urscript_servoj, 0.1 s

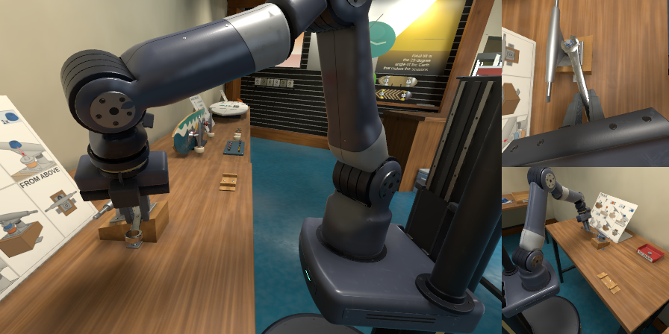R joints -30 36 76 -25 76 108, 503 156 100, 11 -41 -91, -94 -33 3, 14. Torso joints 449. Base. Camera 319 515 323, -1 -95 -33, -100 -2 7
servoj([-0.5283, 0.6269, 1.3337, -0.4322, 1.3297, 1.8923])
rq_move(223)
set_torso([0.449])
set_base([0.000, 0.000, 0.0000])

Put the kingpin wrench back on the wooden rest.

servoj([-0.5303, 0.6006, 1.3694, -0.4524, 1.2644, 1.8959])
rq_move(254)
set_base([0.000, 0.000, -0.0002])
